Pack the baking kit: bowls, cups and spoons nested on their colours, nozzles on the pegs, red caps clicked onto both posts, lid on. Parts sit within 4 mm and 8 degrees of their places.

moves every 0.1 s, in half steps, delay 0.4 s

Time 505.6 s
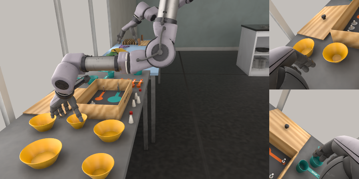C522 R485557597500600500401500515096t515488623i526605624m505606625r484606622l460602603e584489621 L432603435523597505576486436096t515512623i526395624m505394625r484394622l460398603e517537419

L518488463481484489500
L511492477488488493500
L505496488494494498500
hold
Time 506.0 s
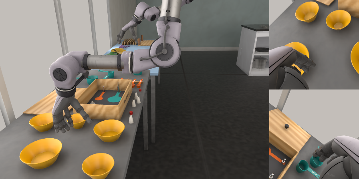C522 R485557597500600500401500515096t515488623i526605624m505606625r484606622l460602603e584489621 L443600417544589488580455461096t515512623i526395624m505394625r484394622l460398603e520537415

L500500500
hold
hold
hold
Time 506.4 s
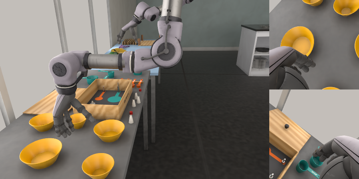C522 R485557597500600500401500515096t515488623i526605624m505606625r484606622l460602603e584489621 L446597411550585484581447473096t515512623i526395624m505394625r484394622l460398603e521536414

Lr500505501
Lr502528499l503515506
Lr505560477l510546501
Lr504559452l513563477
Lr502535451l509547453
Lr500509466l503520458
hold
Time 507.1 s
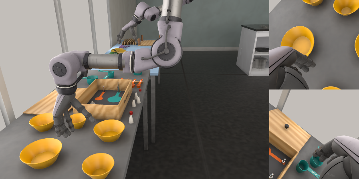C522 R485557597500600500401500515096t515488623i526605624m505606625r484606622l460602603e584489621 L446597411550585484581447473096t515512623i526395624m505394625r485402623l461401605e521536414

Lr500500494l500501494
Ll500500496 B501502497
Lr500500499 B507508487
B517517471
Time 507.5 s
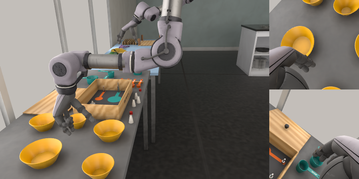C522 R485557597500600500401500515096t515488623i526605624m505606625r484606622l460602603e584489621 L446597411550585484581447473096t515512623i526395624m505394625r489460572l473463567e521536414

B527525455
B534532442
B537536437
B539537435
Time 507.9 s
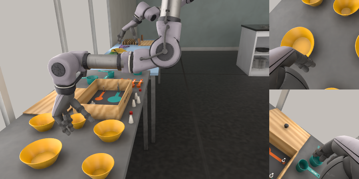C522 R485557597500600500401500516096t515488623i526605624m505606625r484606622l460602603e584489619 L444598412550585483580447472096t515512623i526395624m505394625r489460566l473463560e518536413

B536534440
B530528448
B523522460
L502500502500500500500 B513512478
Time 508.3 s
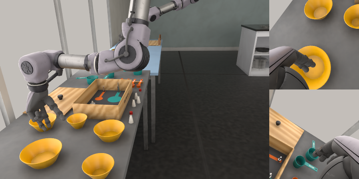C522 R487557595500600500405500532096t515488623i526605624m505606625r484606622l460602603e589489601 L415598419546585475574447459096t515512623i526395624m505394625r489460566l473463559e489536409

hold
hold
hold
hold
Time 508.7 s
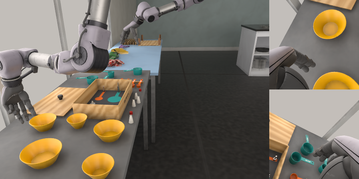C522 R487557593500600500412500547096t515488623i526605624m505606625r484606622l460602603e589489583 L388597431542585468567447448096t515512623i526395624m505394625r489460566l473463559e460536409

hold
hold
L500518500t500497501i500502501m500503500
L500540500t500494501i499506501m500506500
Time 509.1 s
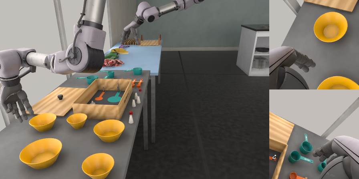C522 R488557593500600500412500548096t515488623i526605624m505606625r484606622l460602603e589489582 L387597433541585467566447447096t515512623i526395624m505394625r489460566l473463559e458536410

L500566500t500491501i499509501m500509500
L498584500t500490501i499510500m500511500
L498572502t500490500i499510500m500511500
L500548502t500489500i499510500m500511500
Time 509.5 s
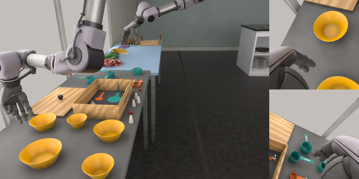C522 R488557593500600500412500548096t515488623i526605624m505606625r484606622l460602603e589489582 L387600433541585467566447447096t515511623i526396625m505395625r489460566l473463559e458537410

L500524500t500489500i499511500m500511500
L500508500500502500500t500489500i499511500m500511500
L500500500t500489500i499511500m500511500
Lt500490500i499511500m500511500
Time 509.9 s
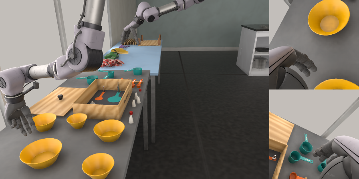C522 R488557593500600500412500548096t515488623i526605624m505606625r484606622l460602603e589489582 L387616433542585467566447447075t515499625i525409626m505408625r489460566l473463559e456537416

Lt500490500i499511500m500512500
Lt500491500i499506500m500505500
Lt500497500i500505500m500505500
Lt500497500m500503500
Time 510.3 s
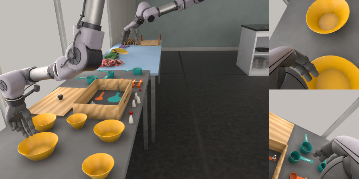C522 R488557593500600500412500548096t515488623i526605624m505606625r484606622l460602603e589489582 L387618433541585467566447446049t515485625i523422626m505422625r489460566l473463559e456537418

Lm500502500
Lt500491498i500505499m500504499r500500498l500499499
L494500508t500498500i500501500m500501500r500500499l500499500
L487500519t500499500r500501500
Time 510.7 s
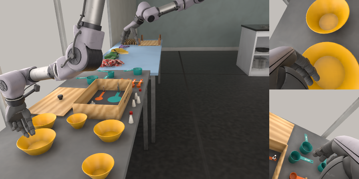C522 R488557593500600500412500548096t515488623i526605624m505606625r484606622l460602603e589489582 L387618433541585467566447446031t515477625i522431626m505430625r489460566l473463559e456537418

L474500539i500498500r500500501l500500501
L461500554m500499500
L452500565498498502500
L454500566
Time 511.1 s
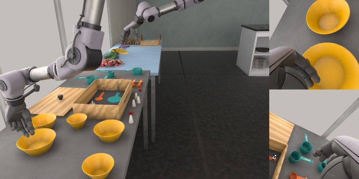C522 R488557593500600500412500548096t515488623i526605624m505606625r484606622l460602603e589489582 L386618434541585467566447446023t515472624i522434625m505434625r489460565l473462559e455537418

L467500552
L476498535
L491500514
L498500504
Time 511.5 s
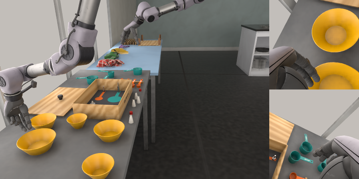C522 R488557593500600500412500548096t515488623i526605624m505606625r484606622l460602603e589489582 L377618446541585467566447447026t515474624i522433625m505433625r489460566l473462560e447536430

hold
hold
L498512498
L496526496
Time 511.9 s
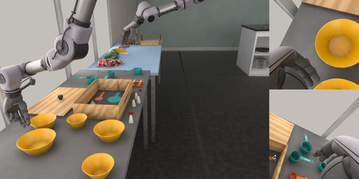C522 R488557593500600500412500548096t515488623i526605624m505606625r484606622l460602603e589489582 L373618452541585466566447448026t515474624i522433625m505432625r489460566l473462560e440533438

L494540496
L496548498
L498542500
L498528500
L500514500
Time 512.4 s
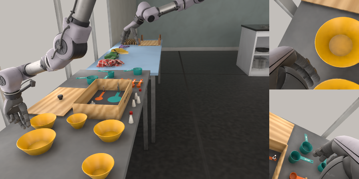C522 R488557593500600500412500548096t515488623i526605624m505606625r484606622l460602603e589489582 L373620452541585466566447448026t515474624i522433625m505432625r489460566l473462560e439532439

hold
hold
hold
Lt500498500i500501500m500502500
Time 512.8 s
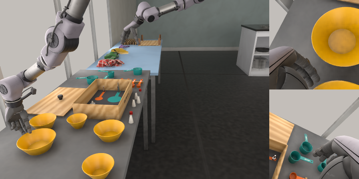C522 R488557593500600500412500548096t515488623i526605624m505606625r484606622l460602603e589489582 L372629452542585466566447448026t515474624i522433625m505432625r489460566l473462560e430527444

Lt500495500i500504500m500505500
hold
Lt500495500i500504500m500505500
Lt500496500i500504500m500505500
Lt500496500i500504500m500505500
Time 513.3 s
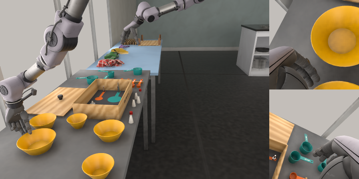C522 R488557593500600500412500548096t515488623i526605624m505606625r484606622l460602603e589489582 L372630452541585466566447447026t515473624i522433625m505433625r489460566l473462560e430526445

Lt500496500i500505500m500505500
Lt500496500i500505500m500505500
Lt500496500i500505500m500505500
Lt500495500i500505500m500505500
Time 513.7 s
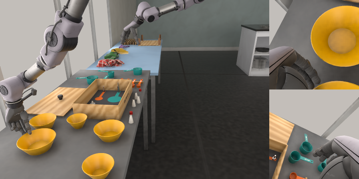C522 R488557593500600500412500548096t515488623i526605624m505606625r484606622l460602603e589489582 L372630452541585466566447447014t515468624i522438625m505439625r489460566l473462560e430526445

Lt500495500i500505500m500505500
Lt500498500m500501500
Lt501488496i500505498m500505497r500500499l500500499
Lt503477489i499510495m500510493r500500497l500500497
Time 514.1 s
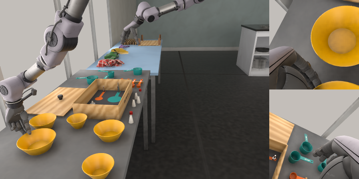C522 R488557593500600500412500548096t515488623i526605624m505606625r484606622l460602603e589489582 L372630452541585466566447447004t515463624i521443625m505445625r489460566l473462560e430526445

L500498500t504469484i499514493m500514491
L498484500t504471485r500500497
L500464500i499515493m500514492r500500497l500500498
L504436496i499516493l500500498
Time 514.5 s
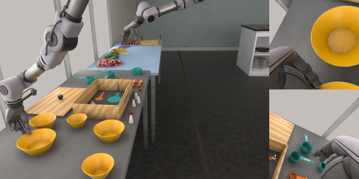C522 R488557593500600500412500548096t515488623i526605624m505606625r484606622l460602603e589489582 L372630452541585466566447447000t515461625i521446626m505448625r489460566l473462559e430526445

L506412496500498498500m500514493r500500497l500500498
L512398495500494498500r500500497l500500498
L523394491498490496500
L541408482496482494500t504470485i499515493r500499497l500499498
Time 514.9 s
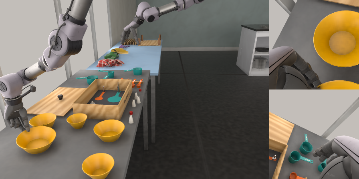C522 R488557593500600500412500548096t515488623i526605624m505606625r484606622l460602603e589489582 L372624452541585466567447447000t515460624i521447625m505448624r489460562l473462556e434529442

L553422477496474492500
L551452477496476492500
L539480482496482492500r500499499l500499498
L521496491
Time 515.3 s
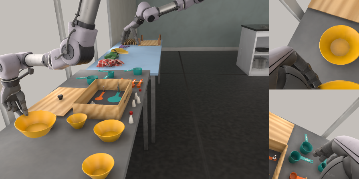C522 R488557593500600500412500548096t515488623i526605624m505606625r484606622l460602603e589488582 L377602450543584468569446452000t515460624i521447625m505449625r489460558l473462554e446536432

hold
hold
hold
B499498495
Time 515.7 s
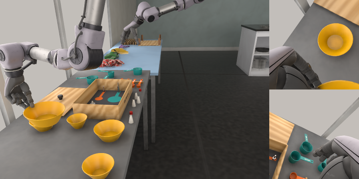C522 R488557593500600500412500548096t515488623i526605624m505606625r484606622l460602603e589489582 L387594446551582474573442464000t515460624i521447625m505449625r488458556l472461552e455538424

B498494485
B496489473
B494484461
B492480450
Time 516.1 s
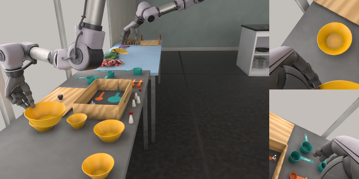C522 R488557593500600500412500548096t515488623i526605624m505606625r484606622l460602603e589489582 L387593446552581474573442464000t515460624i521447625m505449625r488458556l472460551e456538423

B490478442
L502500500500498500500 B488475434
L502500500 B488473428
B487471424
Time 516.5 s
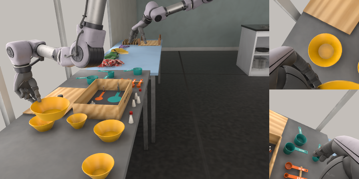C522 R504557599500600500417500556096t515488623i526605624m505606625r484606622l460602603e601489579 L389593461549581469569442457000t515460624i521447625m505449625r488458556l472460551e455538431

B487471424
B487472427
B488473429
B489475434
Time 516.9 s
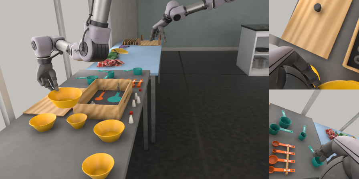C522 R539557605500600500431500572096t515488623i526605624m505606625r484606622l460602603e629489566 L399593494542581460559442444000t515460624i521447625m505449625r488458556l472460551e457538449

B491478443
B492481451
B494485461
B496490473
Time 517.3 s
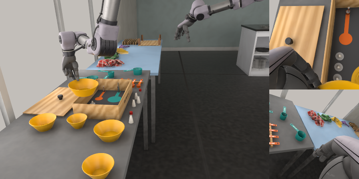C522 R579557603500600500448500586096t515488623i526605624m505606625r484606622l460602603e658489545 L418594527532581451545442432000t515460624i521447625m505449625r488458556l472460551e464538471

B498495486
hold
hold
hold
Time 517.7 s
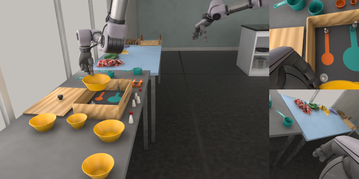C522 R603557598500600500461500592096t515488623i526605624m505606625r484606622l460602603e674489527 L433594544525581447535442427000t515460624i521447625m505449625r488458556l472460551e472538484

hold
hold
hold
L504508494498498500500
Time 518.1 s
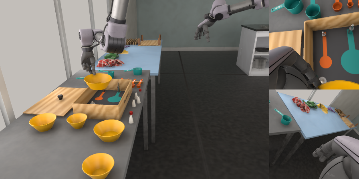C522 R605557597500600500462500593096t515488623i526605624m505606625r484606622l460602603e677489524 L434593546524581447534442426000t515460624i521447625m505449625r488458556l472460551e473538485

L509522484498494498500
L518540471496486498500
L524556461494482498500
L530562458494482496500
L528558459496482498500
L520544469496486498500
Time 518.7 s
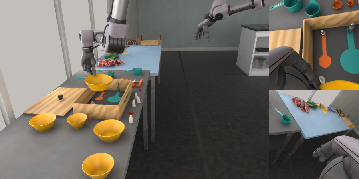C522 R605557597500600500462500593096t515488623i526605624m505606625r484606622l460602603e677489524 L435596545526581447536441427000t515460624i521447625m505449625r488458556l472460551e474538484

L511528479498490498500
L502512492
hold
hold
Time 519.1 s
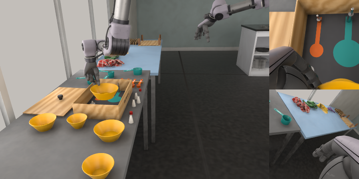C522 R605557597500600500462500593096t515488623i526605624m505606625r484606622l460602603e677489524 L441608536534578449544438435000t515460624i521447625m505449625r488458556l472460551e478540478

L500498500
L500500500
L498510500
L496522500498500498500
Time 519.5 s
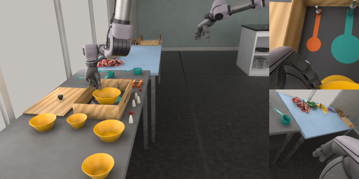C522 R605557597500600500462500593096t515488623i526605624m505606625r484606622l460602603e677489524 L443612533537578450546437437000t515460624i521447625m505449625r488458556l472460551e479540476

L494536498498500496500
L492546498
L494544498500500498500
L498536500
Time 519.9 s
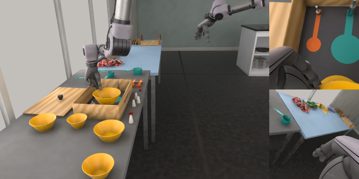C522 R605557597500600500462500593096t515488623i526605624m505606625r484606622l460602603e677489524 L443613533537578450546437437000t515460624i521447625m505449625r488458556l472460551e479540477

L498530500m500512493r500499500l500499500
L500524500
L500512500
hold
